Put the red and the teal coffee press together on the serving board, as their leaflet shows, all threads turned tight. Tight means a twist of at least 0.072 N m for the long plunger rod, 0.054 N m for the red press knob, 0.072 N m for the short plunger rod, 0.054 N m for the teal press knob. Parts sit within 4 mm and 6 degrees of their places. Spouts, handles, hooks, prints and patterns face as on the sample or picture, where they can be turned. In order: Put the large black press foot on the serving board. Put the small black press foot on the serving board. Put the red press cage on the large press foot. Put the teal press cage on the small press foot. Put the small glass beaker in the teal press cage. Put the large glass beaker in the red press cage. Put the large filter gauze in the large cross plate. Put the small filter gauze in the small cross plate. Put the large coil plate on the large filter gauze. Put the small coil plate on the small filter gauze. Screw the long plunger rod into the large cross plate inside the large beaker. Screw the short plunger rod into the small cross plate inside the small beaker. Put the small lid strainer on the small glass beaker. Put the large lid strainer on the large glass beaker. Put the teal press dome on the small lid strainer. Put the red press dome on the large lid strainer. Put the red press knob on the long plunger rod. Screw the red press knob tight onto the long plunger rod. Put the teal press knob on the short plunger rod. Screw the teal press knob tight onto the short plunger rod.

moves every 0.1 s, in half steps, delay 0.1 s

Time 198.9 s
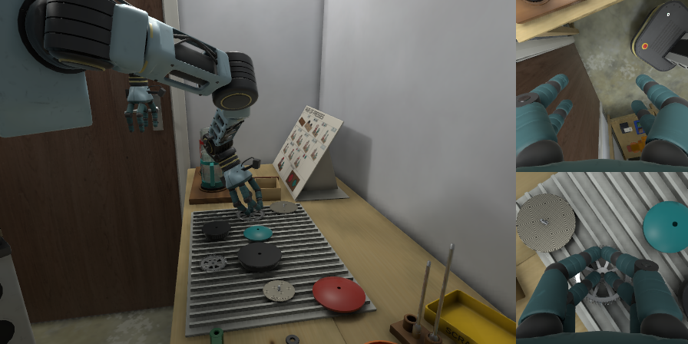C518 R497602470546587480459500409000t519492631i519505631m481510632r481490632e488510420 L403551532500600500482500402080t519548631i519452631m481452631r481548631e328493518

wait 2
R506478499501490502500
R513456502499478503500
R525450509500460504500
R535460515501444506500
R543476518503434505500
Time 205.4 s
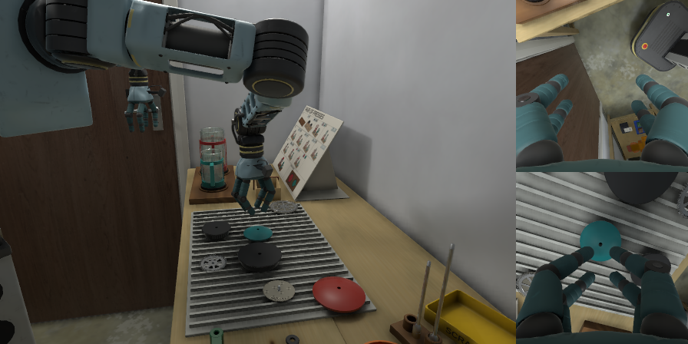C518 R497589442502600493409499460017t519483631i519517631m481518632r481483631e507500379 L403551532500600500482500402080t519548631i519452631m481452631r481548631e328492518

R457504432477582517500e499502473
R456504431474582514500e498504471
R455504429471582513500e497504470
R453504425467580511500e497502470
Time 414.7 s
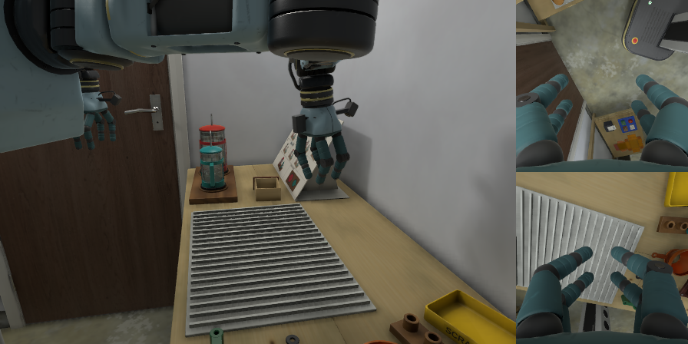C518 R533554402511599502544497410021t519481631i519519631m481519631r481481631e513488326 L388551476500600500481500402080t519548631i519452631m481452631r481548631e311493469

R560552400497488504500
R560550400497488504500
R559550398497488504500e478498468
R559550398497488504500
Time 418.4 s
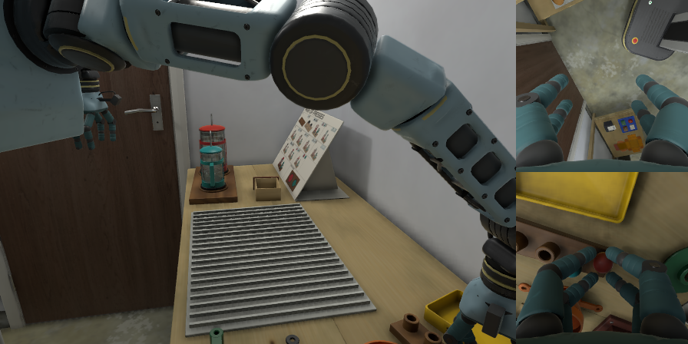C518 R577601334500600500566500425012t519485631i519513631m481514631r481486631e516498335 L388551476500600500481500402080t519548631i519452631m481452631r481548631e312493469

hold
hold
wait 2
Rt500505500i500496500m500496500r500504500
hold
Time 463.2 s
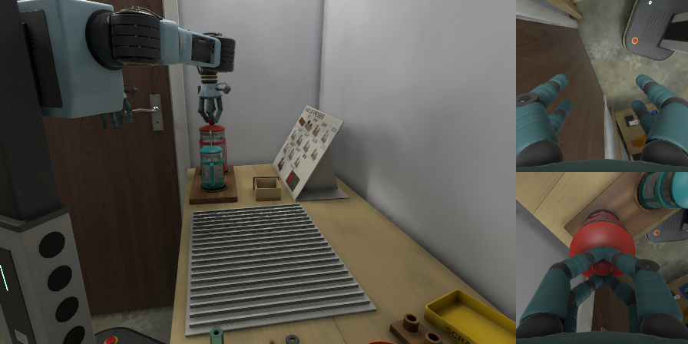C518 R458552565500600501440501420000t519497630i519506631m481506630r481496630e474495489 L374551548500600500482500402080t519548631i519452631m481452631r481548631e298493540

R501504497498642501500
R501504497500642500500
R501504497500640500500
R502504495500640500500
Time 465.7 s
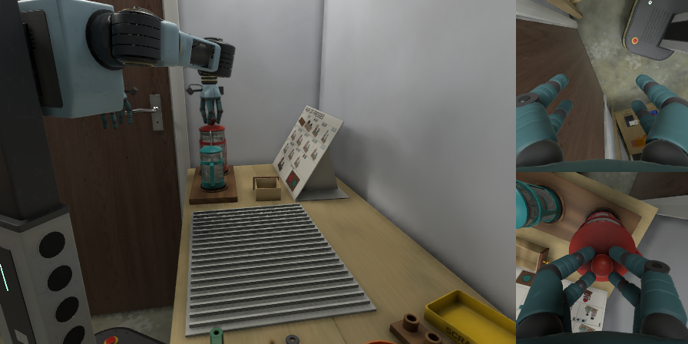C518 R457552564500600500451501587016t519484631i519516631m481516631r481484631e473498489 L374551548500600500482500402080t519548631i519452631m481452631r481548631e298493540

R500494496500454500500
R500492496500406500500
R501492497500372500500
R501494497500364500500
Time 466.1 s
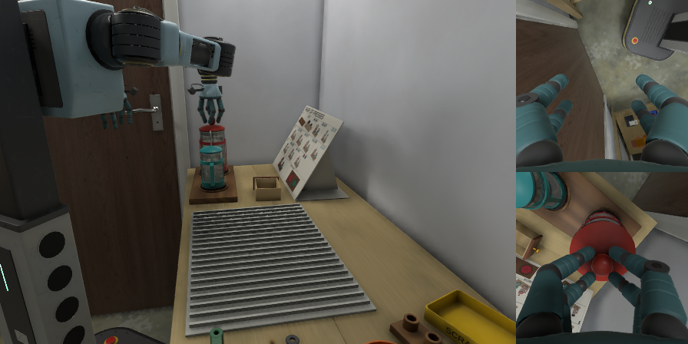C518 R457552564501600500426501567015t519484631i519516631m481516631r481484631e473497489 L374551548500600500482500402080t519548631i519452631m481452631r481548631e298493540

R501498497500362500500
R500498496500360500500
R500500496500360500500
R501498497500360500500
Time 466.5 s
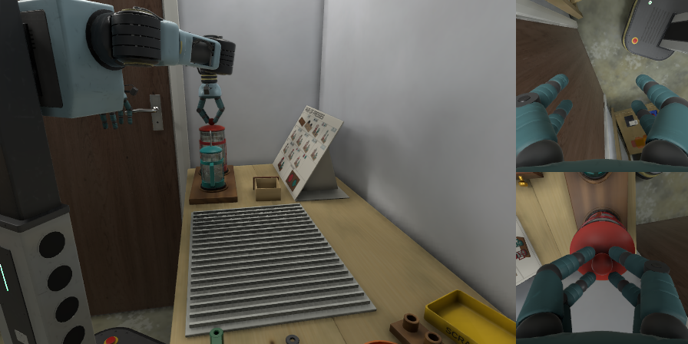C518 R457551564500600500401500490015t519484631i519516631m481516631r481484631e474496489 L374552548500600500482500402080t519548631i519452631m481452631r481548631e298493540

R501498497500360500500
R501498497500360500500
R500500496500360500500
R500500496500360500500
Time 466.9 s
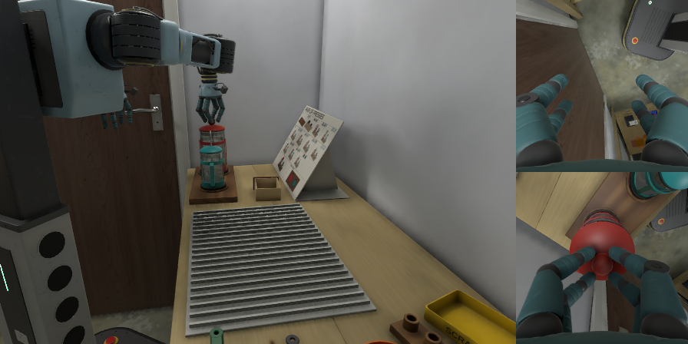C518 R457551564500600500441500419015t519484631i519516631m481516631r481484631e474496489 L374551548500600500482500402080t519548631i519452631m481452631r481548631e298493540

R500498496500360500500
R501498497500360500500
R501498497500360500500
R501500497501360502500
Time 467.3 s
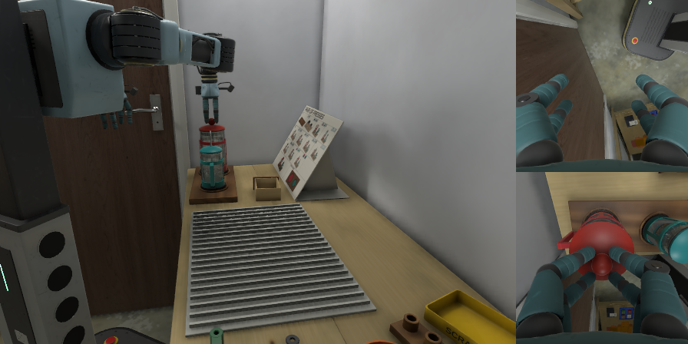C518 R457551564500600500521500402015t519484631i519516631m481516631r481484631e474495489 L374551548500600500482500402080t519548631i519452631m481452631r481548631e298493540

R501500497501360502500
R503498496500360500500
R500498496500360500500
R500498496500360500500
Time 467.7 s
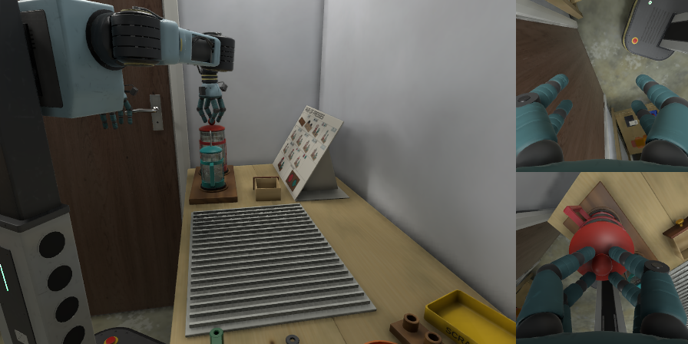C518 R458551565500600500587500451015t519484631i519516631m481516631r481484631e474494489 L374551548500600500482500402080t519548631i519452631m481452631r481548631e298493540

R500500496500360500500
R501498497500362500500
R501498497501362502500
R501498497501360502500
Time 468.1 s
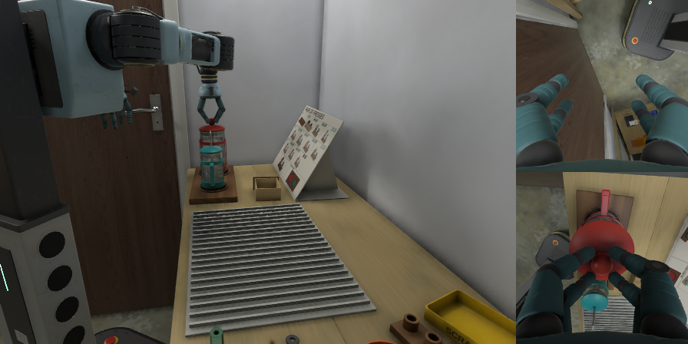C518 R457551564500600499595500532015t519484631i519516631m481516631r481484631e474494489 L374551548500600500482500402080t519548631i519452631m481452631r481548631e298493540

R503498496500360500500
R501498497500360500500
R500498496500360500500
R500500496500368500500
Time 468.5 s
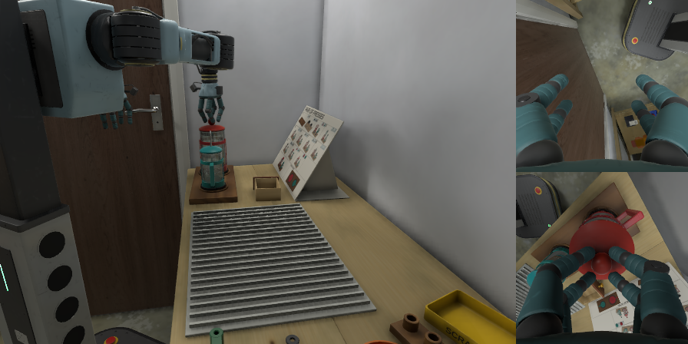C518 R458551564500600499540500592015t519484631i519516631m481516631r481484631e474493489 L374551548500600500482500402080t519548631i519452631m481452631r481548631e298493540

R500500496500406500500
hold
hold
R501498497
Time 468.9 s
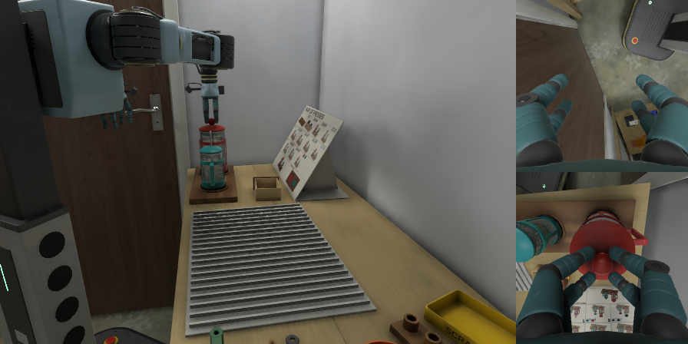C518 R457551564500600500489500599015t519484631i519516631m481516631r481484631e474493489 L374551548500600500482500402080t519548631i519452631m481452631r481548631e298493540

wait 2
Rt500505500i500494500m500496500r500505500
hold
Rt500506500i500494500m500496500r500506500
Rt500506500i500494500m500496500r500506500
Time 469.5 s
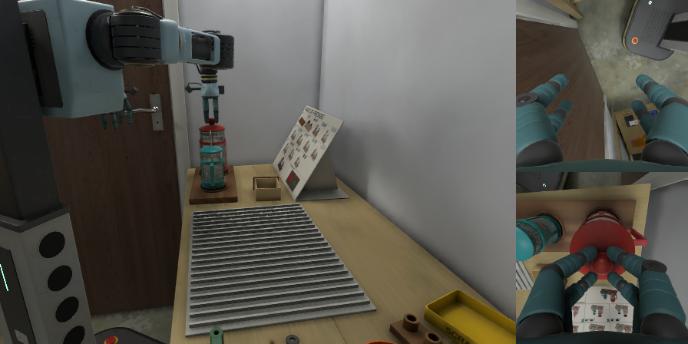C518 R458551564500600499489501599008t519488631i519512631m481514631r481487631e474493489 L374552548500600500482500402080t519548631i519452631m481452631r481548631e298493540

Rt500506500i500494500m500496501r500506500
Rt500505500i500497500m500496501r500506500
Ri500500499m500495500r500500499
Rt500502499i500496499m500498499r500503499
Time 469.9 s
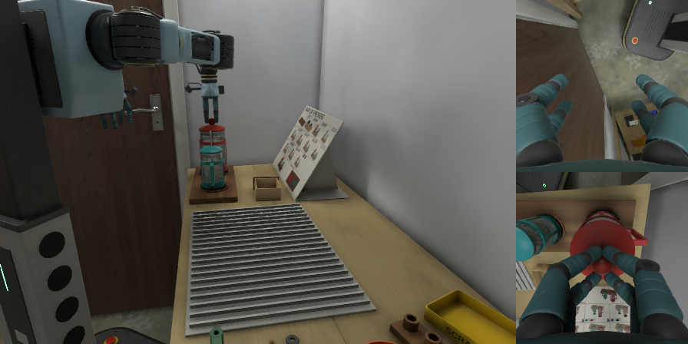C518 R457551564500600499489501599000t519493632i519508632m481510632r481492632e474493489 L374551548500600500482500402080t519548631i519452631m481452631r481548631e298493540

Rt500512494i500481491m500483492r500518491
Rt500521487i500468480m500470481r500531480
Rt500527482i500461470m500464472r500537471
hold
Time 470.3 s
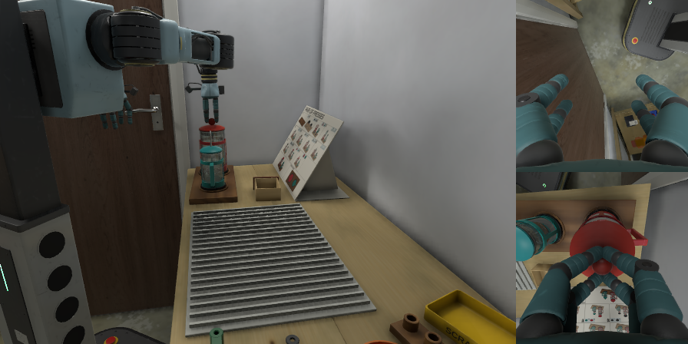C518 R458551565500600499489501599000t519496630i519506631m481506630r481495630e474493489 L374552548500600500482500402080t519548631i519452631m481452631r481548631e298493540

Rm500466473
Rt499520488i500468478m500472481r500529480
Rt499518490i500471481m500475484r500526483
hold
R500502496
R500506496
R500508496500524500500
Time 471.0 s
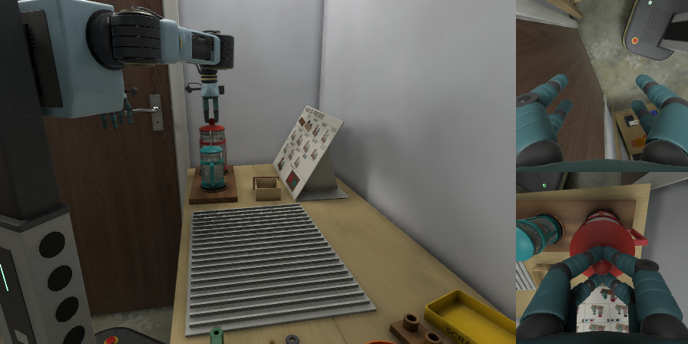C518 R457551564500600500489501599000t519497630i519506631m481506630r481496630e474493489 L374552548500600500482500402080t519548631i519452631m481452631r481548631e298493540

R501508497500570500500t499519488i500469479m500473482r500528481
R501508497500610500500t499521487i500466476m500470479r500531478
R501508497500634500500t499523484i500463472m500467475r500534474
R503508496500642500500t499524483i500462470m500466473r500535472
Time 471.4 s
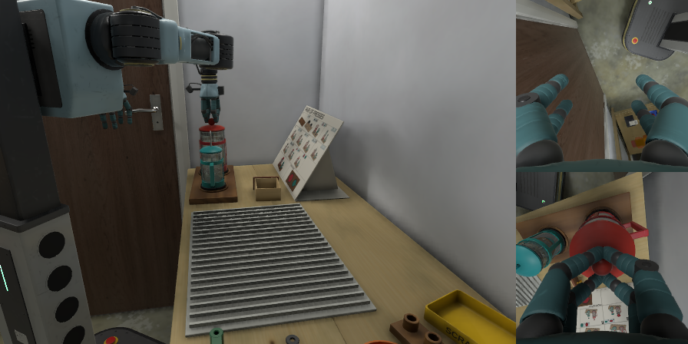C518 R457552564500600500522500598000t519497630i519506631m481506630r481496630e473494490 L374551548500600500482500402080t519548631i519452631m481452631r481548631e298493540

R503508496500644500500t499524484
R501506497500644500500
R501506497500644500500
R501506497500644500500
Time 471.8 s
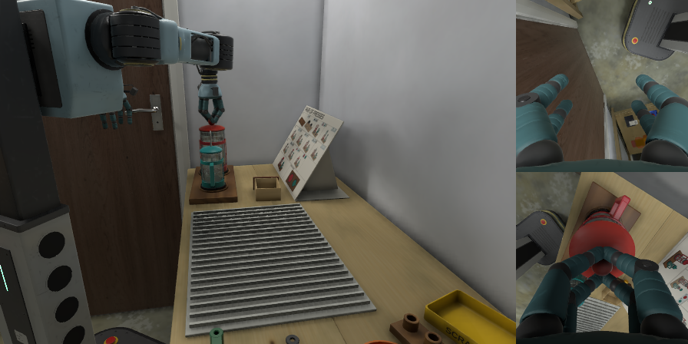C518 R457552564500600499588500548000t519497630i519506631m481505630r481496630e473494490 L374551548500600500482500402080t519548631i519452631m481452631r481548631e299494540

R503506496500644500500
R503506496500642500500
R501506497500642500500
R501506497500644500500
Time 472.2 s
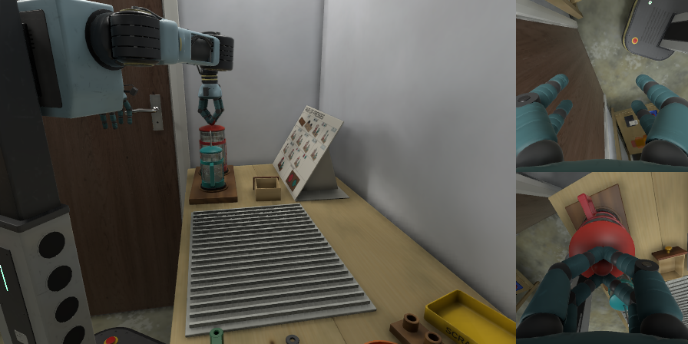C518 R457552564499600500594500466000t519497630i519506631m481505630r481496630e474494489 L374551548500600500482500402080t519548631i519452631m481452631r481548631e299494540

R501506497500644500500
R503506496500644500500
R503506496500644500500
R501506497500644500500
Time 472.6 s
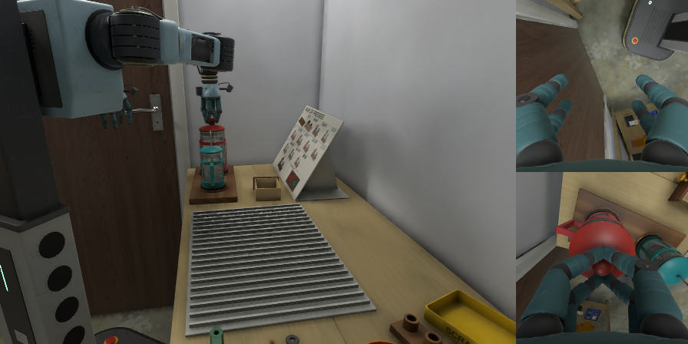C518 R457552564499600500536500407000t519497630i519506631m481505630r481496630e474495489 L374551548500600500482500402080t519548631i519452631m481452631r481548631e299493540

R501506497500644500500
R501506497500644500500
R501506497500642500500e496514500
R500506496500618500500
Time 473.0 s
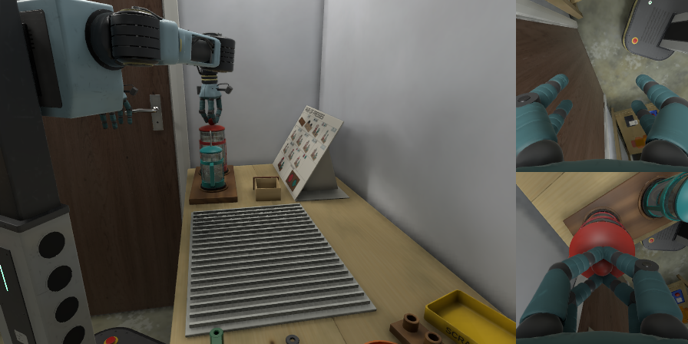C518 R458552564500600501453501412000t519497630i519506631m481505630r481496630e474495489 L374551548500600500482500402080t519548631i519452631m481452631r481548631e299493540

R500506496498572501500
hold
hold
hold
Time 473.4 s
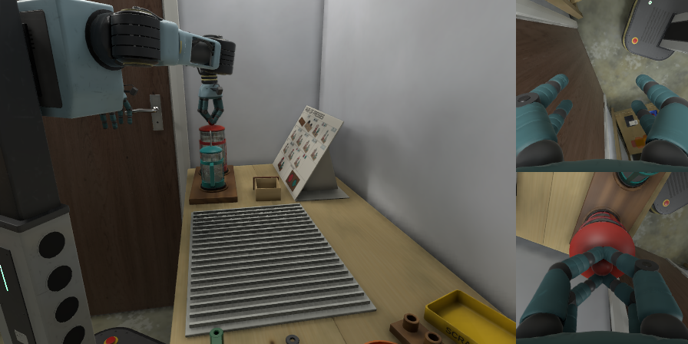C518 R457552564500600500415500447000t519497630i519506631m481505630r481496630e474496489 L374551548500600500482500402080t519548631i519452631m481452631r481548631e299494540

hold
Rt499521486i500465474m500469477r500532476
Rt499508494i500481487m500484489r500516489
Rt499493500i500502498m500503499r500496499
R501506497t499488501i500510500m500510501r500488501
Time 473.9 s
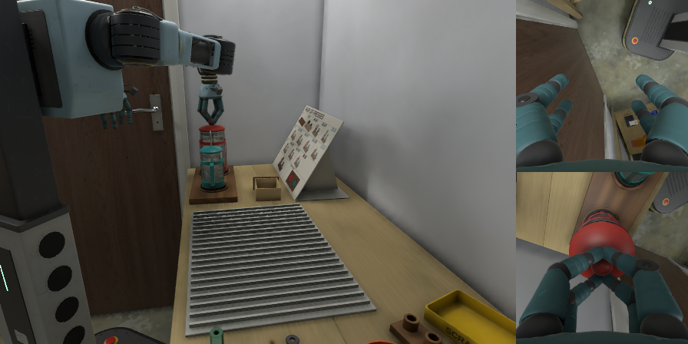C518 R457552564500600500415500447000t519496629i519506631m481506630r481495630e474496489 L374551548500600500482500402080t519548631i519452631m481452631r481548631e299494540

hold
Rt500491502i500509502m500508502r500489502
Rt500497501m500504501r500495501
Ri500502500r500499500
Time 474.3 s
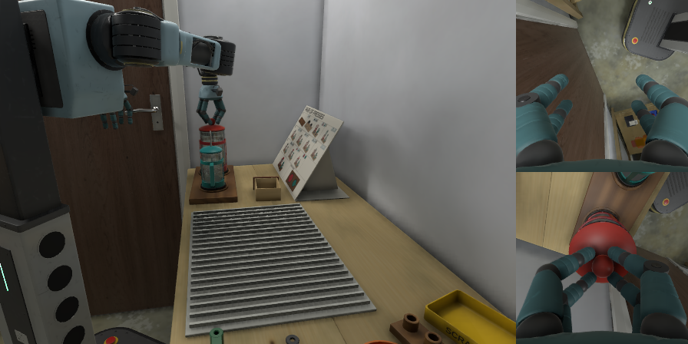C518 R458553565500600500415500447016t518484631i519515631m481515631r481484631e474497489 L374552548500600500482500402080t519548631i519452631m481452631r481548631e298494540

hold
hold
R501494497500454500500
R501490497500406500500i500499500
R500490496502372499500
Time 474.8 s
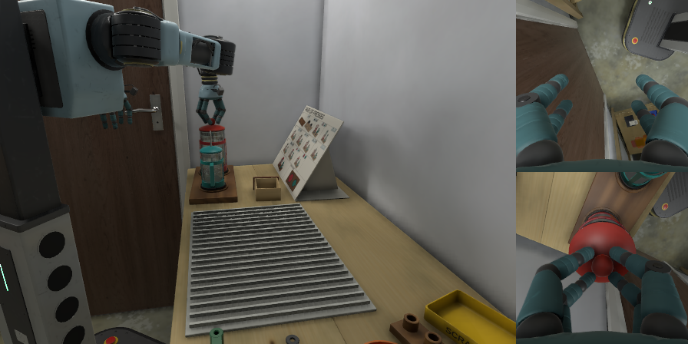C518 R458552565500600500423500436017t518483631i519517631m481516631r481484631e474497489 L374551548500600500482500402080t519548631i519452631m481452631r481548631e298493540

R500494496502362499500
R500496496500358500500
R501498497500358500500
R501498497500358500500
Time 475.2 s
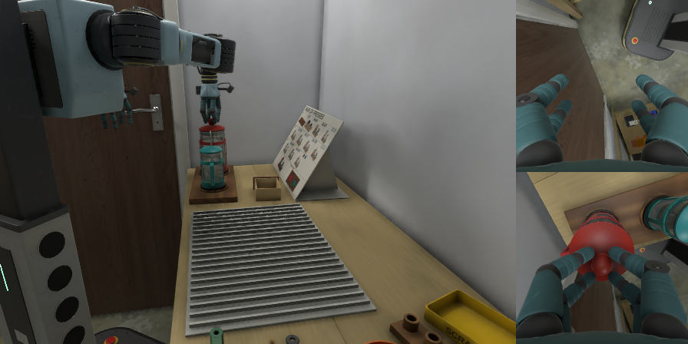C518 R457551564500600500495500400016t518483631i519516631m481516631r481484631e474495489 L374551548500600500482500402080t519548631i519452631m481452631r481548631e298494540

R501498497500358500500
R500498496500358500500
R500500496500358500500
R501500497501358502500
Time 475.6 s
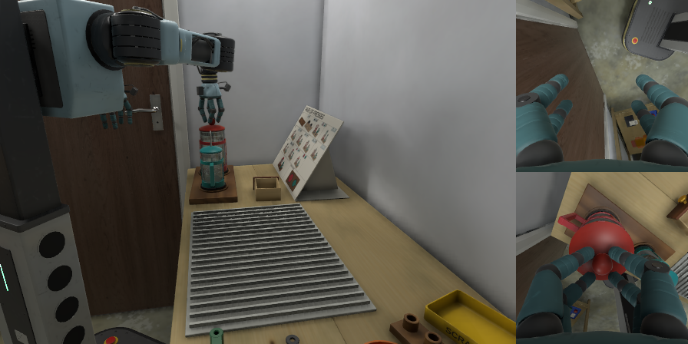C518 R457551564500600500572500430016t518483631i519516631m481516631r481484631e474495489 L374551548500600500482500402080t519548631i519452631m481452631r481548631e298494540

R501500497501358502500
R501498497500358500500
R500498496500358500500
R500498496500358500500
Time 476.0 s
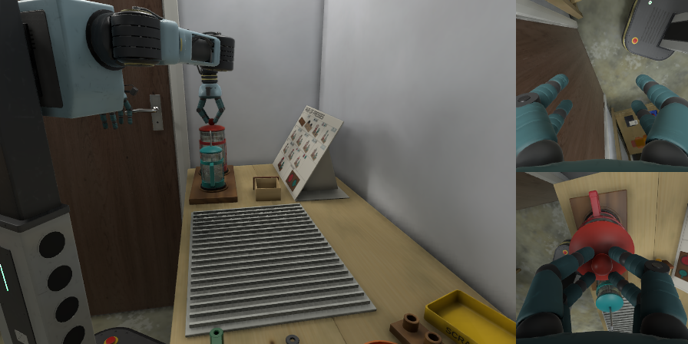C518 R457551565500600500600500508016t518483631i519516631m481516631r481484631e474494489 L374551548500600500482500402080t519548631i519452631m481452631r481548631e298494540

R501498497500358500500
R503498496500358500500
R501498497501358502500
R501500497501358502500
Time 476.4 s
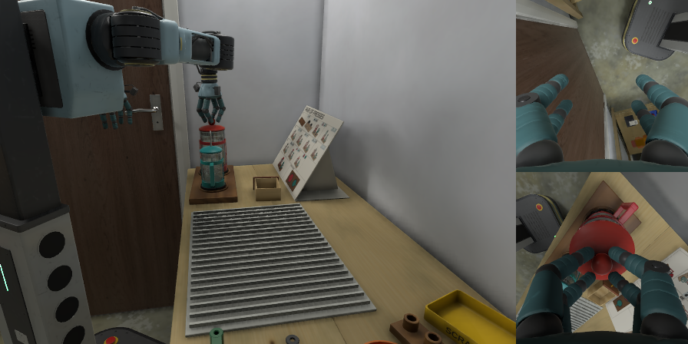C518 R457551564500600499559500581016t518483631i519516631m481516631r481484631e474494489 L374551548500600500482500402080t519548631i519452631m481452631r481548631e298494540

R501500497500366500500
R501498497500404500500
R500498496
hold
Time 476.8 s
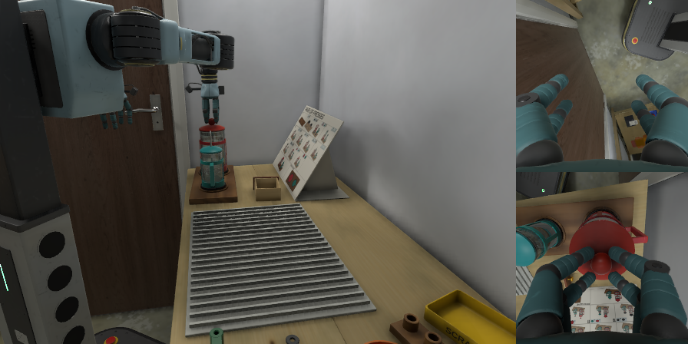C518 R458551565500600500493500600016t518483631i519516631m481516631r481484631e474493489 L374551548500600500482500402080t519548631i519452631m481452631r481548631e298494540

R500500496500496500500
hold
hold
Rt500506500i500495500m500495500r500505500
hold
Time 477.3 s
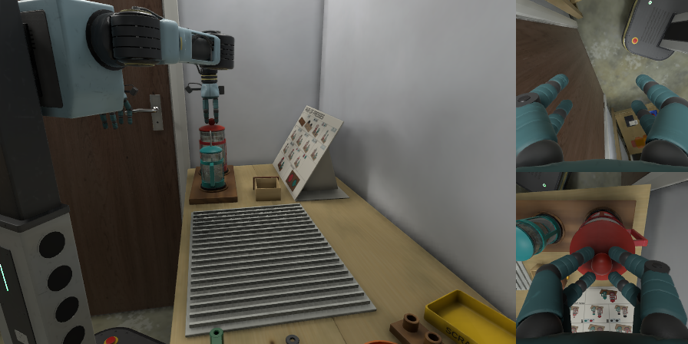C518 R457551564500600500489500599016t518483631i519516631m481516631r481484631e474493489 L374551548500600500482500402080t519548631i519452631m481452631r481548631e298494540

Rt500506500i500495500m500495500r500505500
Rt500506500i500495500m500495500r500505500
Rt500506500i500495500m500495500r500505500
Rt500505500i500495500m500495500r500505500
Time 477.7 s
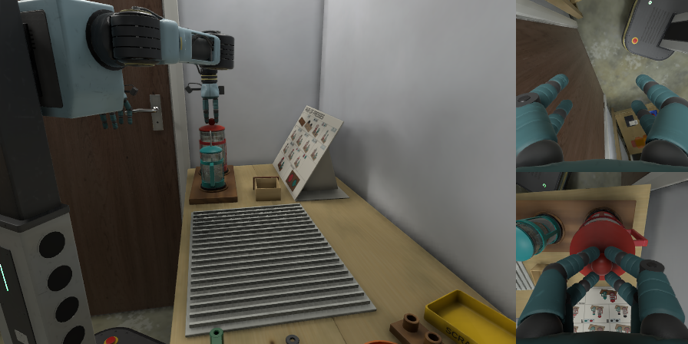C518 R457552564500600500489500599003t518491632i519510631m481511631r481489631e474493489 L374551548500600500482500402080t519548631i519452631m481452631r481548631e298494540

Ri500495500m500494500r500505500
Rt500508497i500491496m500490496r500509496
Rt500518490i500476486m500475485r500524486
Rt500523486i500469479m500469479r500530480
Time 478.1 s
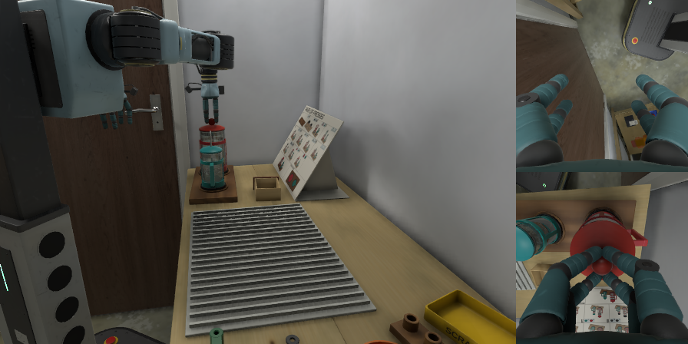C518 R457551564500600500489500599000t519493632i519507632m481508632r481492632e474493489 L374551548500600500482500402080t519548631i519452631m481452631r481548631e298494540

Rt500527482i500463471m500463471r500536472
hold
Rt499525483r500535473
hold
R501500497
R501506497
R500508496500524500500
R500508496500568500500
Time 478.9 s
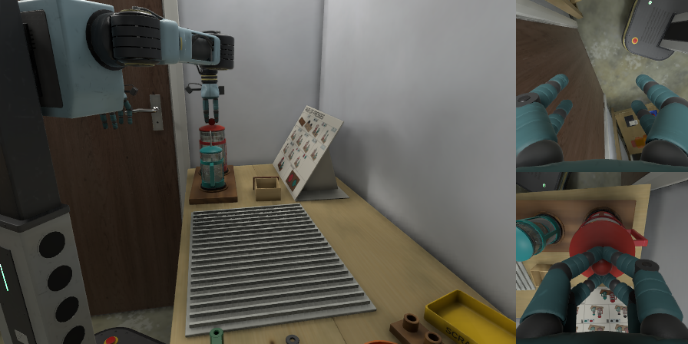C518 R457552565500600500489500599000t519496630i519506631m481505631r481495630e474494489 L374551548500600500482500402080t519548631i519452631m481452631r481548631e298493540

R501506497500606500500
R503506496500628500500
R503506496500636500500
R503506496500636500500
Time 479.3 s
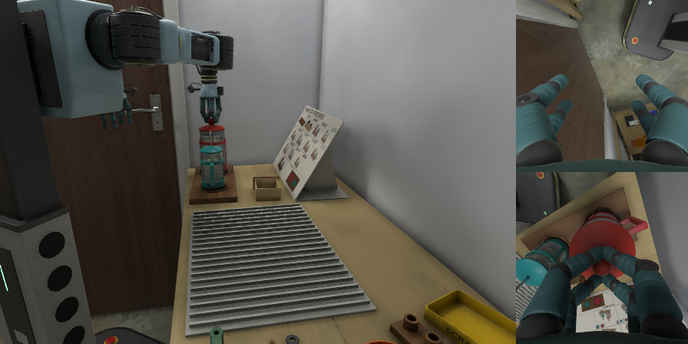C518 R457552564500600500539500592000t519496630i519506631m481505631r481495630e473494490 L374551548500600500482500402080t519548631i519452631m481452631r481548631e299494540

R501506497500612500500
R501506497500570500500
hold
hold
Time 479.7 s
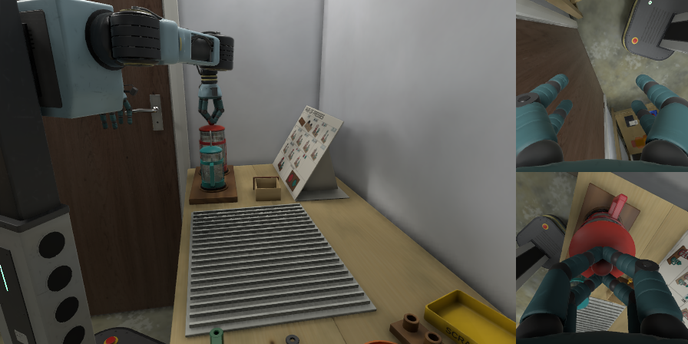C518 R457552564500600500588500548000t519496630i519506631m481505631r481495630e474494489 L374551548500600500482500402080t519548631i519452631m481452631r481548631e299494540

hold
hold
R503506496500534500500
R503506496500566500500
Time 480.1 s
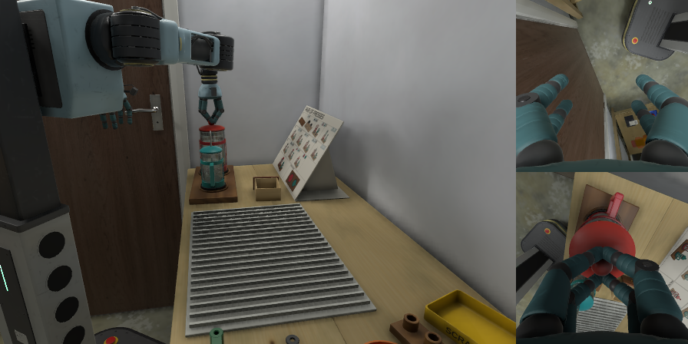C518 R457552564500600500589500545000t519496630i519506631m481505631r481495630e474494489 L374551548500600500482500402080t519548631i519452631m481452631r481548631e299494540

R503506496500590500500
R501506497500592500500
R501506497500568500500
hold
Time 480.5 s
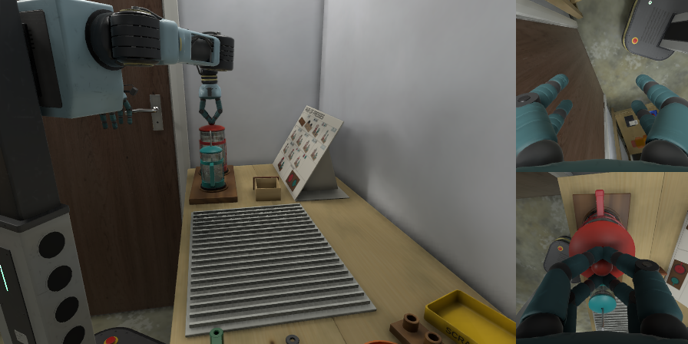C518 R457552564500600500600500503000t519496630i519506631m481505631r481496630e474494489 L374551548500600500482500402080t519548631i519452631m481452631r481548631e299494540

hold
hold
hold
R503506496500534500500
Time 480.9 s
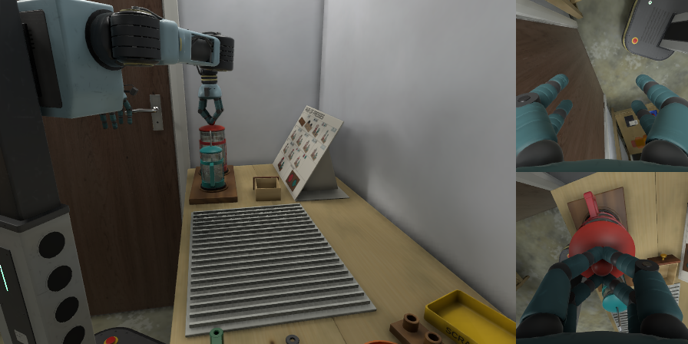C518 R457552564500600500599500487000t519496630i519506631m481505631r481496630e474494489 L374551548500600500482500402080t519548631i519452631m481452631r481548631e299494540

R503506496500568500500
R503506496500590500500
R501506497500592500500
R501506497500568500500
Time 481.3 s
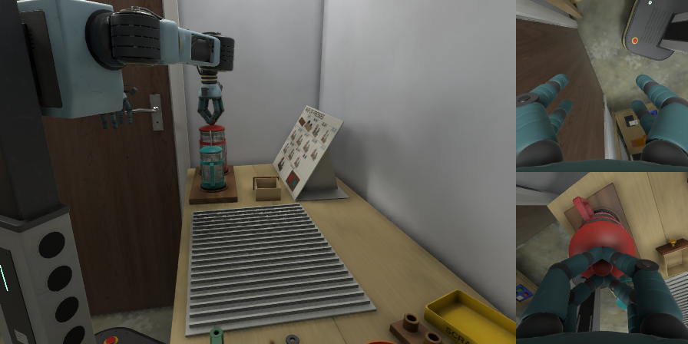C518 R457552564500600500591500459000t519496631i519505630m481505631r481496630e474495489 L374551548500600500482500402080t519548631i519452631m481452631r481548631e299494540

hold
hold
hold
hold
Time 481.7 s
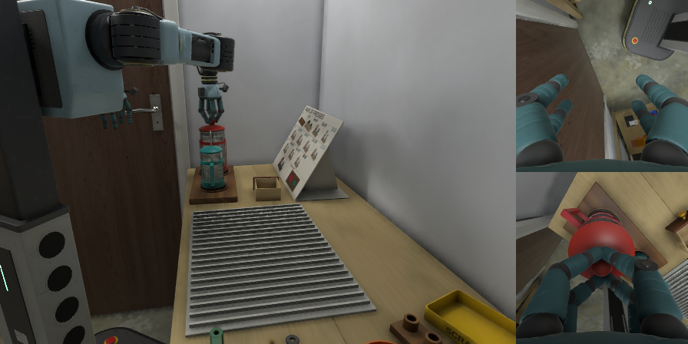C518 R457552564500600500576500434000t519495631i519505630m481506631r481497630e474495489 L374551548500600500482500402080t519548631i519452631m481452631r481548631e299494540

R501504497500524500500
R501504497500544500500
R501504497500560500500
R501504497500560500500r500532474
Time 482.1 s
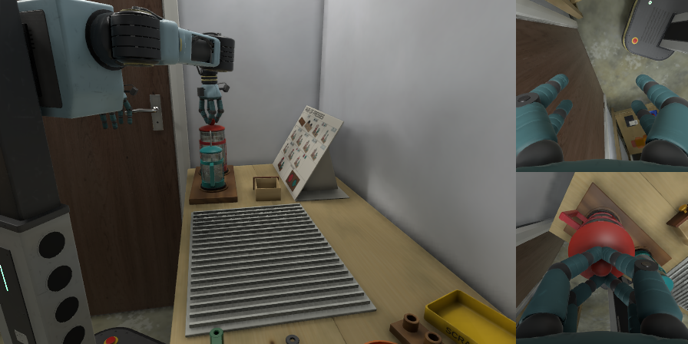C518 R457552564500600500568500427000t519495631i519504630m481506631r481497629e474495489 L374551548500600500482500402080t519548631i519452631m481452631r481548631e299494540

R501504497500544500500
R501504497500524500500
hold
Rr500531475
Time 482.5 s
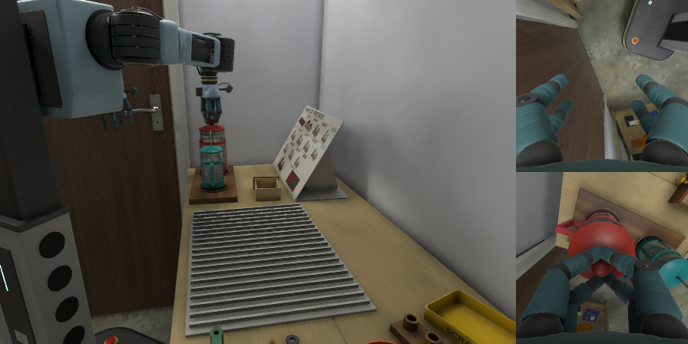C518 R457552564500600500546500411000t519495631i519504630m481507632r481498629e474495489 L374551548500600500482500402080t519548631i519452631m481452631r481548631e298494540

hold
Rm500462470
R503504496500498500500t500523486i500469477m500466475r500527480
R503504496500488500500t500506494i500488491m500485489r500508493
R503504496500484500500t499486500i500513500m500510498r500484501
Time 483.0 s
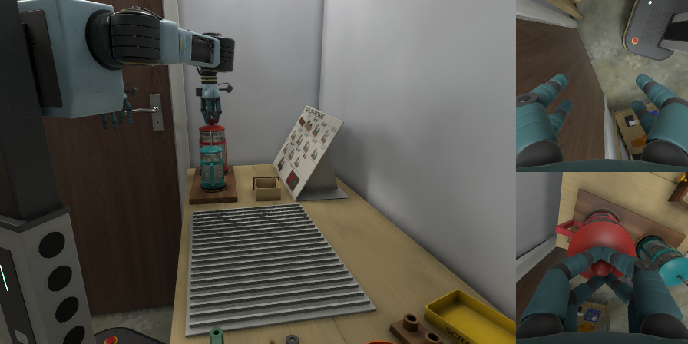C518 R457552564500600500546500411000t519495631i519504630m481507632r481498629e474495489 L374551548500600500482500402080t519548631i519452631m481452631r481548631e298494540

Rt499479500i500523501m500519499r500475502
Ri500524502m500518501r500475503
Rt500486501i500515501r500476503
Rt500495500i500506500r500491501
